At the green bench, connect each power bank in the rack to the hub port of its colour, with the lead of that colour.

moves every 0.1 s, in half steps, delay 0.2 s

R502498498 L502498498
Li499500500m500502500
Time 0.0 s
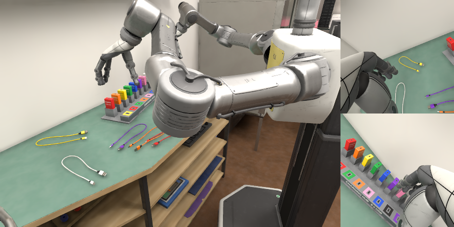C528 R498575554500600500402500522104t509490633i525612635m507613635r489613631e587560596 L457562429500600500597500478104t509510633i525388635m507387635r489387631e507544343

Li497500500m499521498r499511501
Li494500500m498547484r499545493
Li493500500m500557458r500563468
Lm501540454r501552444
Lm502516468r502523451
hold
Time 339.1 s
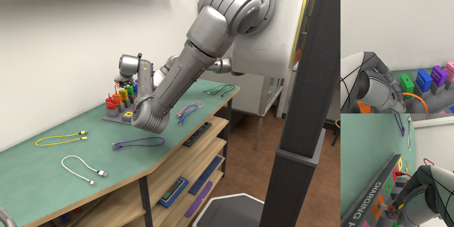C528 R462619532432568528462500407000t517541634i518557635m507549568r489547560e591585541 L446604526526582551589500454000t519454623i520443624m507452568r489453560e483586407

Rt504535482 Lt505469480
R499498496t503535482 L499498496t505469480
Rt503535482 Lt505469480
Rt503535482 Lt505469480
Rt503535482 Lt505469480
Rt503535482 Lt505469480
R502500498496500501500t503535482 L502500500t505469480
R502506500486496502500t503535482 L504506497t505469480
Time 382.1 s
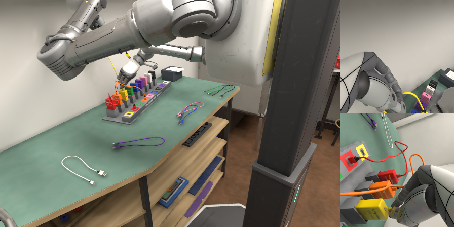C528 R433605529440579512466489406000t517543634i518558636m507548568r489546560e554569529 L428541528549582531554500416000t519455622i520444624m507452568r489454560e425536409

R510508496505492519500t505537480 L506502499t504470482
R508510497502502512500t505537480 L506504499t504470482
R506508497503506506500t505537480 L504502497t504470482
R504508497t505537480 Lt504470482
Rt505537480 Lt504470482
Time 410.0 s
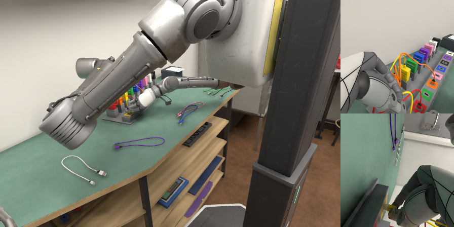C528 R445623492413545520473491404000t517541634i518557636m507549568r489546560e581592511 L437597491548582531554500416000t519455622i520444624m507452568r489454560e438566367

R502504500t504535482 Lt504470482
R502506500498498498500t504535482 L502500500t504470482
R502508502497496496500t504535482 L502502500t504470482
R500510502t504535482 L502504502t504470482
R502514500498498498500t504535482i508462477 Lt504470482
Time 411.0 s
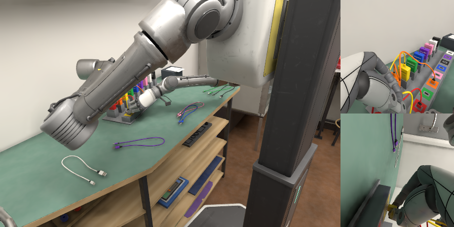C528 R445624492413546517476489404000t517541633i518558636m507549568r489546560e580590515 L437598491548582531553500415000t519455622i520444624m507452568r489454560e438567367

Rt503534482 L500500502t504470482
Rt503534483 Lt504470482
Rt503534483 Lt504470482
Rt503534483 Lt504470482
Rt503534483 L500498498t504470482
Rt503534483 L498498498t504470482
Rt503534483 Lt504470482
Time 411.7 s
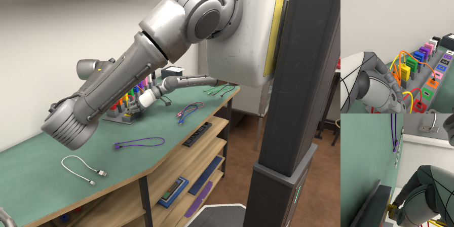C528 R445625492413546516476489403000t517541633i518558636m507549568r489546560e580590516 L437598492548582531553500416000t519455622i520444624m507452568r489454560e439567367

Rt503534483 Lt504470482
Rt503534483 Lt504470482
Rt503534483 Lt504470482
R500508500t503534483 Lt504470482
R500506500t503534483 Lt504470482
R500502500502502498500t502522491i505475488 Lt504470482
R500500498t500504499i501496499 Lt504470482
Rt500499500i500501500 Lt504470482
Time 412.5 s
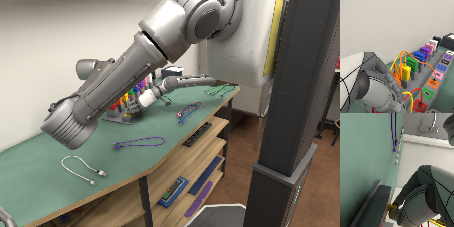C528 R445625492413546516476489403000t517541633i518558636m507549568r489546560e580590516 L437598491548582531554500416000t519455622i520444624m507452568r489454560e438567367

R500500500500500500500 Lt504470482
Rt500500499i500500499 Lt504470482
Ri500500499 Lt504470482
Rt499497500i499503500 Lt504470482
Rt499492500i499510499m500501503r500498504 Lt504470482
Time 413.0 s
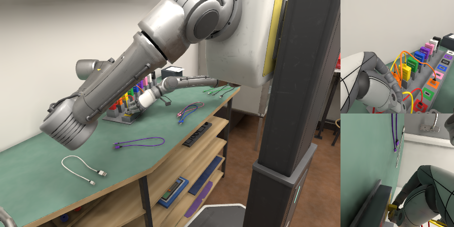C528 R445625492413546518475490404000t517539634i518560636m507549568r489546560e580591514 L436598492548582531554500416000t519455622i520444624m507452568r489454560e438567367

Rt498489501i499511500m500498507r500497507 Lt504470482
Rt499494501i499507500m500496507r500498508 Lt504470482
Rt500500501m500499507r500500506 Lt504470482
Ri500499500r500500504 Lt504470482
Rm499501504 Lt504470482
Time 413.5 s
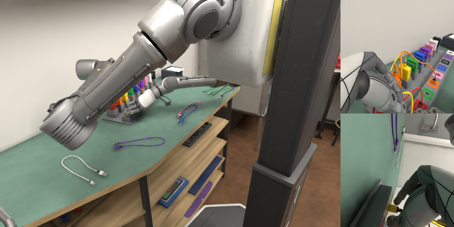C528 R445625492413547517475490404012t515530634i517570635m507548573r489543566e580591514 L436598491548582531554500416000t519455622i520444624m507452568r489454560e438566367

Lt504470482
Rm500500502 Lt504470482
Lt504470482
Lt504470482
Lt504470482
Lt504470482
Lt504470482
L504498501t504470482
Lt504470482
L504498499t504470482
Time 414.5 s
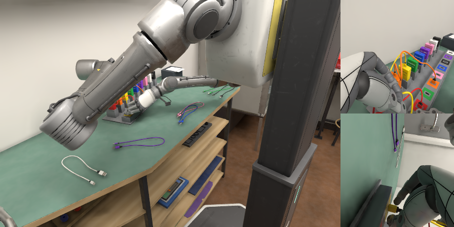C528 R445625492413547517475490404011t515531634i517570635m507547580r489543571e580591514 L436598491548582531554500416000t519455622i520444624m507452568r489454560e438567367

Lt504470482
Lt504470482
R508492497 Lt502479488i504520485m500500502r500500502
R515486495 Lt499502498i500498497m500501506r500501506
R525478494 Lt496522501i497477501m500501511r500500508
R535466490 Lt495527501i496472501r500503508
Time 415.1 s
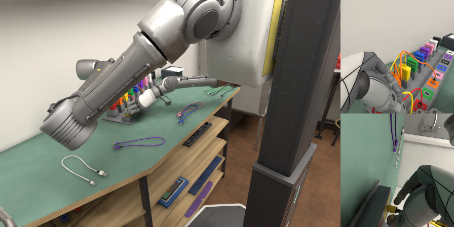C528 R445624492413547517475490404011t515531634i517570635m507547580r489543571e581591514 L436598491548582531554500416000t519456622i520444624m507452568r489454560e438567367

R539454492 Lt496523502r500502506
R538444498 Lt499510500i499491500m500500503
R535432504e527500504
R532424507
R528422512 Li500501500
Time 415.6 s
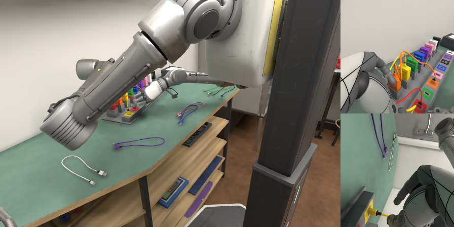C528 R455612490413547518475490404011t515531634i517570635m507547580r489543571e589593513 L437598491548582531553500416032t514482623i516416624m507453580r489457571e438567367

R526426512
R520440509
R513458506 Lt500501501i500499501
R509476503e498498502 Lt500502502i500498502
hold
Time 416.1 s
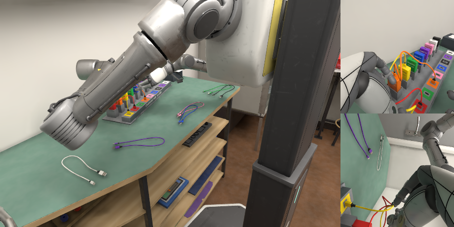C528 R461595493413547517475490404011t515531634i517570635m507547580r489543571e594590517 L437598492548582531553500416031t514482623i516417624m507453581r489457571e438567367

L499492496
L493482493
L486466490
L482452487
L481438485
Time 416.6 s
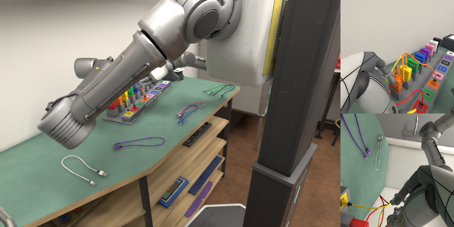C528 R462592493413547517475490404011t515531634i517570635m507547580r489543571e594590517 L435596491548582531554500416034t514484625i516415626m507453581r489457572e438565366

L481428485
L486434488
L491450493
L497472496
hold
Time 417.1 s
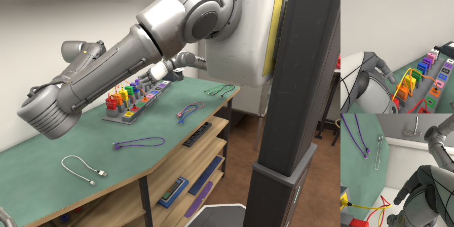C528 R462592493413547517475490404011t515531634i517570635m507547580r489543571e594590517 L430579487548582531554500416034t514484625i516415626m507453581r489457572e432556363

hold
hold
R506496511500502500500 L513494496t501497497i500503497
R512492524500506498500 L525486490t501493497i500506497
R521488543499512496500 L542478483t502491498i501509498
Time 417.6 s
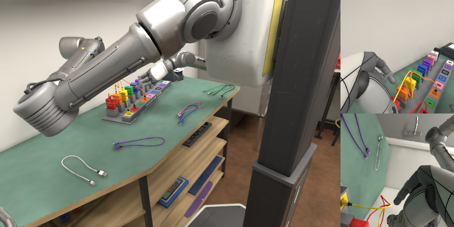C528 R462592493413547517475490404011t515531634i517570635m507547580r489543571e594590517 L429577487548582531554500416034t514484625i516415626m507453581r489457572e431554363

R530484560499516496500 L557474478t501492500i500504500
R537480577499520494500 L563470476i501505500
R539478589499524492500e530492511 L561470478t499503501i501504499m500500499
R539478591499524492500e528492510 L548478484t500491497i502516495m500500497r500500497
R540478593499524494500e527488514 L531486489t501498499i500501500m499500500r500500499
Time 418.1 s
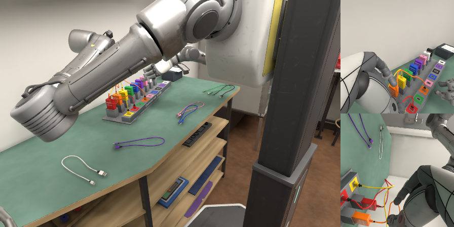C528 R468589508418550527463491407011t515531634i517570635m507547580r489543571e600588520 L441572482548582531554500416020t516474623i517423624m507453581r489457572e432554358

R538476593499526494500e523486517 L515492493t501490498i501505499m500500499r500500499
R540478593499526492500e519484519 Lt500502501i499493503m500500502r500500502
R540478593501524492500e517482519 Lm500500501
R540478593501524492500e513482520 Lr500500501
R540476593499526492500
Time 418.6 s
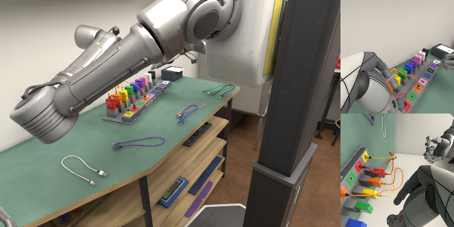C528 R479583534430556544443492419011t515531634i517570635m507547580r489543571e608585524 L448568479548582531554500416010t517468621i518431622m507453579r489457570e433554357

R537476591499526492500 Lt500501500
R537476591499524492500
R537478589499524492500
R536480581501522494500e501482518
R529482568501518494500e496486515
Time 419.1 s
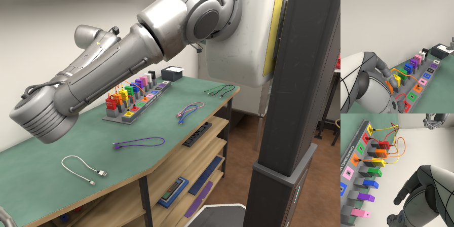C528 R491577563448562559424497436011t515531634i517570635m507547580r489543571e613578531 L448568479548582531554500416016t516472622i518426624m507453580r489457571e433554357

R522486547499514496500
R513490530500510498500
R507494515
hold
R502498498502500500500
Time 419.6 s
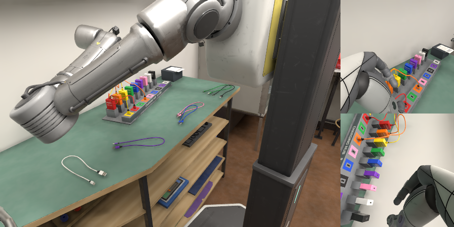C528 R498574578459564564416499446011t515531634i517570635m507547580r489543571e614574535 L448568479548582531554500416016t516472622i518426624m507453580r489457571e433554357

hold
hold
hold
R501498496
hold
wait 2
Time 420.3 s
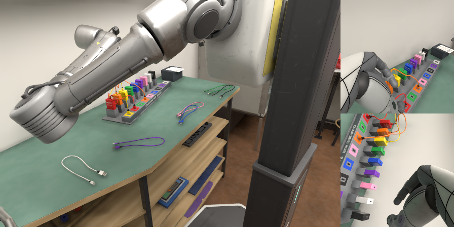C528 R498574578459564565416500446011t515531634i517570635m507547580r489543571e614574535 L448568479548582531554500416016t516472622i518426624m507453580r489457571e433554357

B501497497
B503489488
B507477475
L507498507 B510465462
B512454450
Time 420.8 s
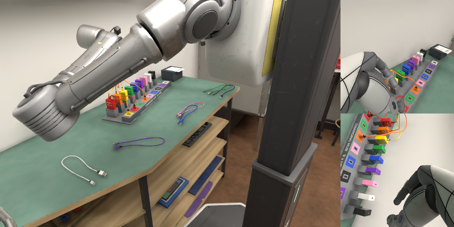C528 R503573581461564566414501449011t515531634i517570635m507547580r489543571e616574536 L450568484549582530551500414016t516472622i518426624m507453580r489457571e433554361

B513446442
B515441437
B515440436
B514441436
R499496494 B513445439
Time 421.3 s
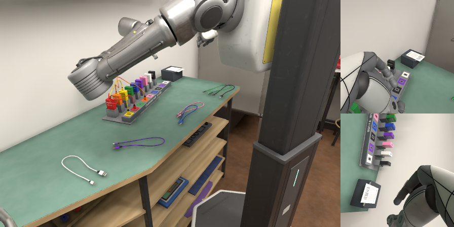C528 R550574614473564572406500465011t515531634i517570635m507547580r489543571e654574547 L480568528554582520535500406016t516472622i518426624m507453580r489457571e440554411

B513450446
B511458455
B508469466
B505481479
B502493492
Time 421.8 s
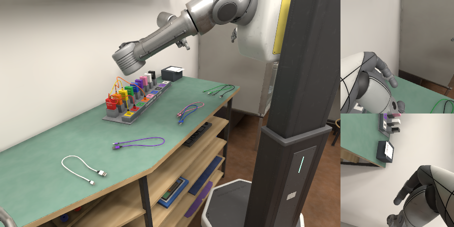C528 R615574639490564576401500487011t515531634i517570635m507547580r489543571e698574550 L528568571556582507512500401016t516472622i518426624m507453580r489457571e459554463

R491494493
hold
hold
hold
hold
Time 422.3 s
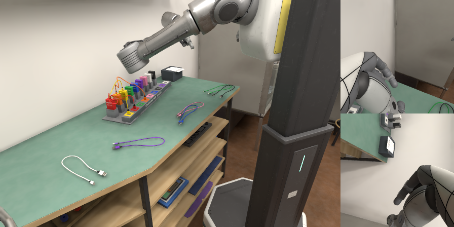C528 R620573640492564577401500490011t515531634i517570635m507547580r489543571e705574550 L531568574557582506510500401016t516472622i518426624m507453580r489457571e464554471

hold
hold
hold
hold
L504500499502504500500t500498500i500503499
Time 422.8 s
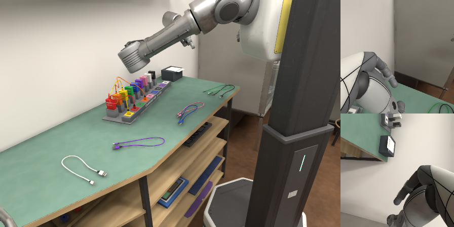C528 R621574640492564576401500490011t515531634i517570635m507547580r489543571e705574550 L532568574557582506510500400016t516472622i518426624m507453580r489457571e464554472

L508502501502508502500t501495500i501506500
L512506500504514501500
L516510499506520501500t501495500i501504500
L520514501509526503500i500503499
L523516502511530502500t501492498i501508497m500500497r500500497
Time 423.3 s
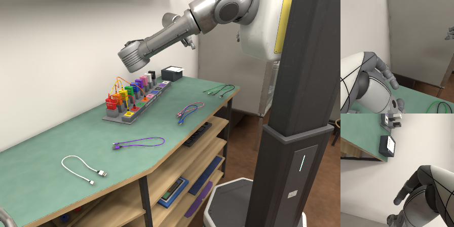C528 R621574640492564576401500490011t515531634i517570635m507547580r489543571e705574550 L534570575557582503502502400009t517468622i519431624m507453580r489457571e464554472

L527516502511532502500t500499500i500501500m500499500r501500500
L529518501511534504500m500500501r500500501
L529518501511536504500
L529518501511536504500
L527518502511534502500
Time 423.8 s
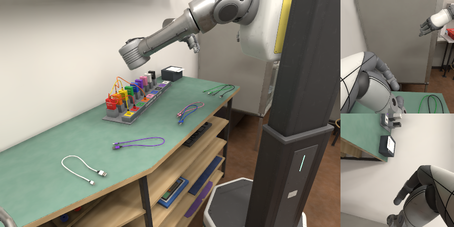C528 R621574640492564576401500490011t515531634i517570635m507547580r489543571e705574550 L541575575554584494471511405005t517464622i519434623m507453580r489457571e464552477

L527518502511534502500
L529518503513536504500
L529518501511536504500
L529518501511536504500
L529518501511536504500
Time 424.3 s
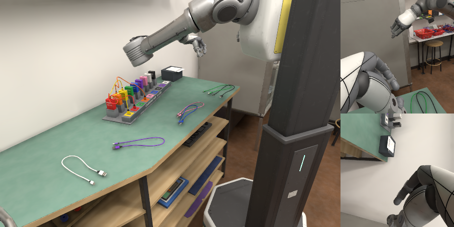C528 R621574640492564576401500490011t515531634i517570635m507547580r489543571e705574550 L548581576547587486441519422005t517465622i519434624m507453580r489456572e466552486

L529518501511534502500
L529518501511534502500
L529518501511534504500
L529518501513536504500
L528518499511536504500
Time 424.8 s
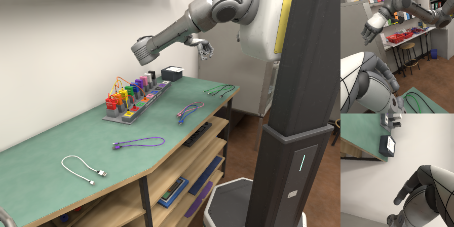C528 R621574640492564576401500490011t515531634i517570635m507547580r489543571e705574550 L556587577539590480418524448005t517465622i519434624m507453580r489456572e472554498

L529518501511534504500
L529518501511534504500
L528518499511536504500
L528518499511536504500
L528518499511534504500
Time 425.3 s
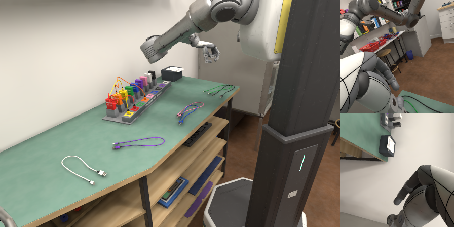C528 R621574640492564576401500490011t515531634i517570635m507547580r489543571e705574550 L563592577529593478406525478005t517465622i519434624m507453580r489456572e481555510

L528518499511534504500
L528518499511536504500
L528518499511536502500
L528518499512534502500
L526518500513534504500
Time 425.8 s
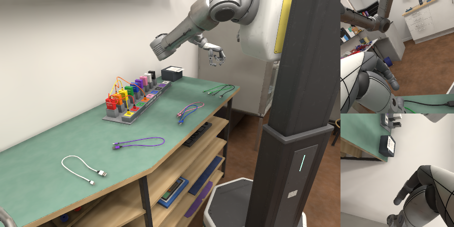C528 R621574640492564576401500490011t515531634i517570635m507547580r489543571e705574550 L571598578518596480404521517005t517465622i519434624m507453580r489456572e491555521

L526518498511536504500
L528518497511536504500
L528518499513534504500
L526518498511534504500
L526518498511536504500
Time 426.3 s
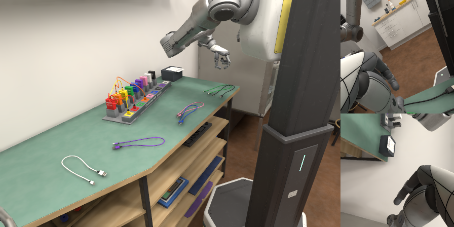C528 R621574640492564576401500490011t515531634i517570635m507547580r489543571e705574550 L578603579510598485413516547005t517465622i519434624m507453580r489456572e503555530

L526518498513536504500
L526518498513534504500
L524524498511530504500
L522530498509528503500
L518538497507524503500
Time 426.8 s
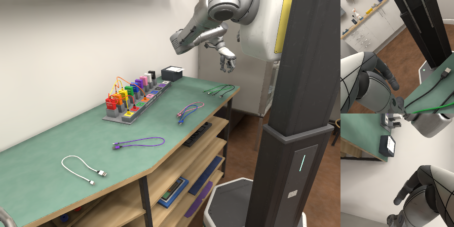C528 R621574641492564576401500490011t515531634i517570635m507547580r489543571e705574550 L586610579502600495436506577005t517465622i519434624m507453580r489456572e515553537

L512546498506518501500
L508546497504510501500
L503542495502506502500e522508500
L500532498e514502500
L500522498502500500500
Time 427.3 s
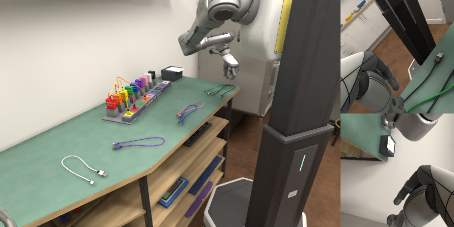C528 R621574641492564576401500490011t515531634i517570635m507547580r489543571e705574550 L589621580500600499450501586005t517465622i519434624m507453580r489456572e525556539

L499510496
hold
hold
hold
hold
L496508499500498500500
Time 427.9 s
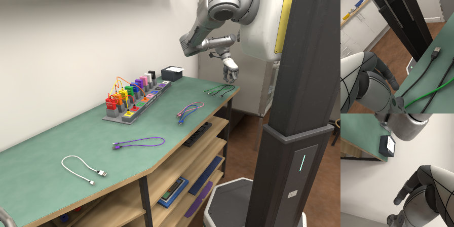C528 R621574640492564576401500490011t515531634i517570635m507547580r489543571e705574550 L589626579500600500451500587005t517465622i519434624m507453580r489456572e526557539

L491520497500496500500
L487530496500496500500
L485534496502496500500
L491532497
L495526497500498500500
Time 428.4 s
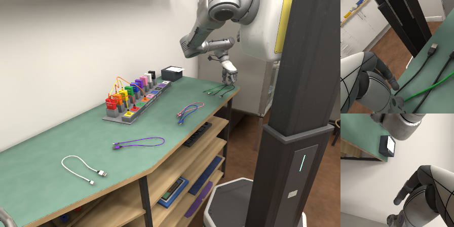C528 R621574640492564576401500490011t515531634i517570635m507547580r489543571e705574550 L588632579500600499449500586005t517465622i519434624m507453580r489456572e527559538

L499518496
L499512496
hold
hold
Li499499501
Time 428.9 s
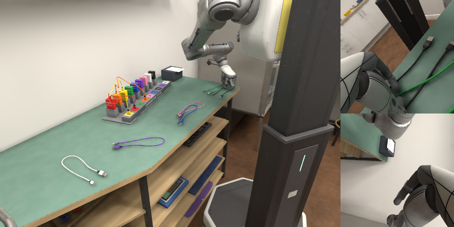C528 R621574641492564576401500490011t515531634i517570635m507547580r489543571e705574550 L587637579500600499447500585005t517465622i519434623m507453580r489456572e529561537

Lt500499500i499501501
Lt501496501i500504501
Lt501496500
Lt501495500i501505500
Lt501495500i501505500
Lt501495500i501505500
L498500498t501495500i500504500
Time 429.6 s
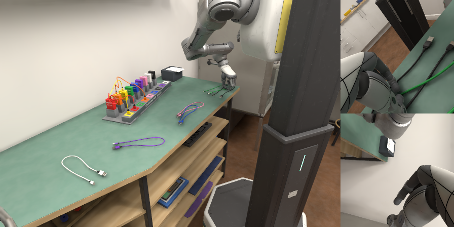C528 R621574640492564576401500490011t515531634i517570635m507547580r489543571e705574550 L587637579500600500447500585000t518460622i519438624m507453580r489456572e528561536

Lt501495500i500504500
L498498498t501495500i500504500
L498492498t501494500i500504500
L498484498i501505499
L500468498t500497499i500502499
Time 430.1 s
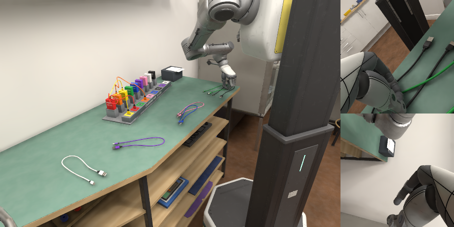C528 R621574640492564576401500490011t515531634i517570635m507547580r489543571e705574550 L587637579500600500447500585000t519455624i519442624m507453580r489456572e528561537

L499454496t502485492i503514492m500500498r500500498
L499448496t504474485i505524483m500500496r500500497
L499450496t505466477i507531475r500500497
L498462498t505466478m500500497r500500497
L498476498t505466478m500500497r500500497
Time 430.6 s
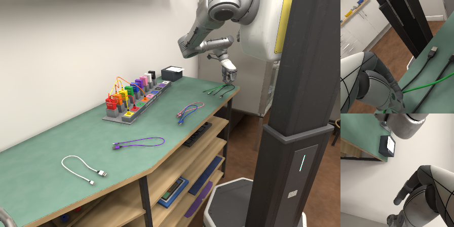C528 R621574640492564576401500490011t515531634i517570635m507547580r489543571e705574550 L587627579500600500447500585000t519454624i519443625m507453577r489456569e524559537

L500488498t505467478m500500497r500500497
Lt505467478i507531475m500500497r500500497
Lt505467478m500500497r500499497
Lt505467478m500500497r500499497
Lt505467478m500500497r500499497
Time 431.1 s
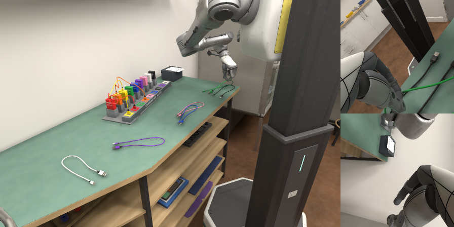C528 R621574641492564576401500490011t515531634i517570635m507547580r489543571e705574550 L587623580500600500447500585000t519453624i519442625m507453573r489456564e522557538

Lt505467478m500499497r500499498
Lt505467478
L497492494500498500500t505467478m500499498r500498499
L493484493500496498500t505467478
L486474490498492498500t505467478
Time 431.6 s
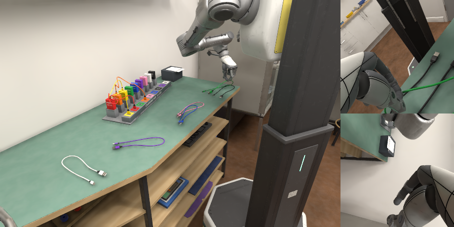C528 R621574640492564576401500490011t515531634i517570635m507547580r489543571e705574550 L587623579500600500447500585000t519453624i519442625m507452569r489455561e523557538

L482464489496488499500t505467478
L479454485496486499500t505467478e461484494
L475444482495482497500t505467478
L470434481493478497500t505467478
L466424479491474497500t505467478
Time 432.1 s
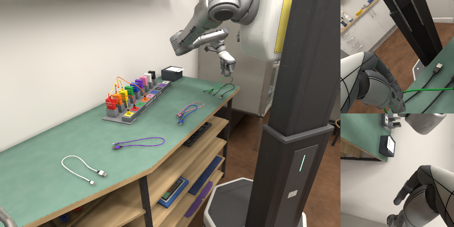C528 R621574640492564576401500490011t515531634i517570635m507547580r489543571e705574550 L583615577501600498440503580000t519453624i519442625m507452567r489453560e515555536

L464418478489472496500t505467478
L464414476489468496500t505467478
L464412476489466496500t505467478
L466414479489468494500t505467478
L468416481487466494500t505467478
